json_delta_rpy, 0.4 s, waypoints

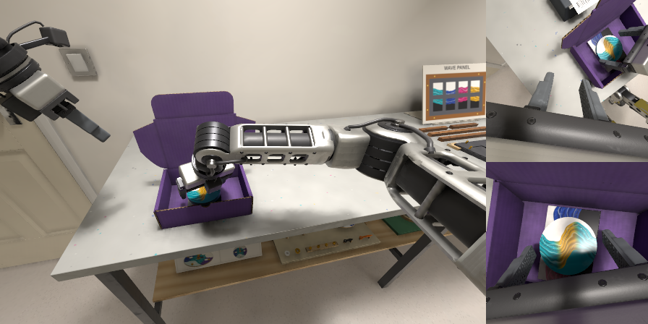R 504 13 49, 47 17 -87, 34 -94 0, 101. L 514 204 224, 32 -32 -89, -74 -67 -2, 40. Base. Head -11 36. Camera 126 -17 388, 80 -16 -58, -20 -98 0

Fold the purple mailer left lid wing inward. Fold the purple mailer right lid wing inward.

{"right": {"position": {"x": -2.8, "y": -40.7, "z": 87.9}, "rotation": {"roll": -5.5, "pitch": 2.2, "yaw": 15.0}}, "left": {"position": {"x": 31.2, "y": -40.6, "z": 10.8}, "rotation": {"roll": 13.7, "pitch": 2.4, "yaw": -23.9}}, "head": {"pan": 0.1, "tilt": 0.0}}
